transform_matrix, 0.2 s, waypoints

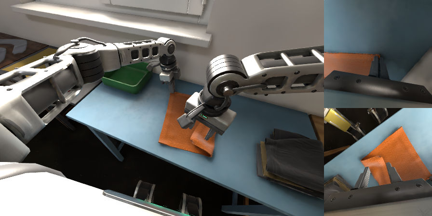R 325 -52 881, 1 -2 -100, 46 89 -1, 48. L 566 79 805, -3 -20 -98, 99 -15 0, 2. Base. Head 14 52. Camera 113 19 1232, 60 15 -78, 25 -97 0
right matrix: -0.888 0.460 0.011 0.325 0.459 0.888 -0.021 -0.052 -0.019 -0.014 -1.000 0.881; gripper: 0.048
left matrix: 0.150 0.988 -0.029 0.566 0.968 -0.152 -0.199 0.079 -0.201 0.002 -0.979 0.805; gripper: 0.002
base: 0.000 0.000 0.000
head: 0.248 0.900

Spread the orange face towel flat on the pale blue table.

right matrix: -0.812 0.583 0.014 0.324 0.582 0.812 -0.031 -0.052 -0.029 -0.017 -0.999 0.879
left matrix: 0.151 0.988 -0.029 0.566 0.968 -0.153 -0.199 0.079 -0.201 0.002 -0.980 0.805; gripper: 0.003
